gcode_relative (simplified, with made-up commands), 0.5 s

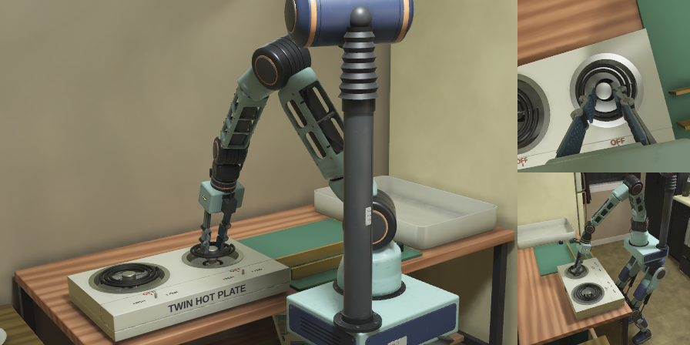R 535 65 109, 36 -1 -93, -4 -100 0, 32. Base. Camera -1010 1008 741, 79 -56 -24, -58 -81 -3

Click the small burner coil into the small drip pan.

G91 G1 X0.3 Y0.1 Z-8.3 A0.0 B0.0 C0.0 S19.1
